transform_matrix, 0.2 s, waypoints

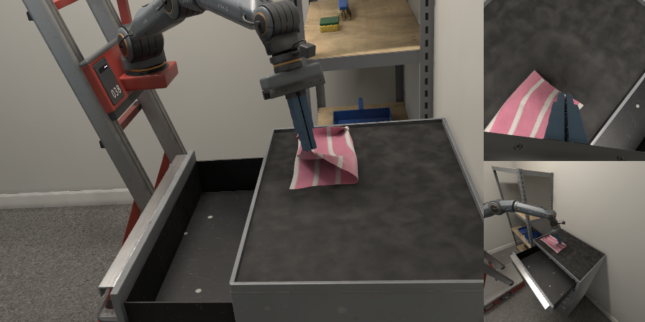R 614 -677 1060, 18 -27 -95, -84 -54 -1, 2. Camera 713 -1792 1570, -20 88 -43, 98 15 -14
matrix: 0.504 -0.844 0.181 0.614 -0.801 -0.536 -0.266 -0.677 0.322 -0.011 -0.947 1.060; gripper: 0.002

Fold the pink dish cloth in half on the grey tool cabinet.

matrix: 0.505 -0.844 0.181 0.612 -0.803 -0.536 -0.261 -0.677 0.317 -0.013 -0.948 1.056; gripper: 0.000
